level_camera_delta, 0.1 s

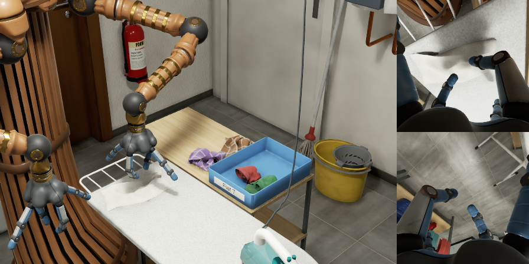R -478 1128 1327, 0 100 0, 78 0 -63, 39, tips 0 -29 179, 146 0 157, 0 30 179, -146 0 157. L -237 1177 1678, 0 100 0, 47 0 88, 43, tips 0 32 176, 143 0 160, 0 -31 176, -144 0 159. Base. Camera 2124, -1 52 86, 100 2 0

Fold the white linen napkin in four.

R500500500i500500500m500500500r500500500 L514497507500483500513t500506502i503500498m500493503r498500499 B500500500
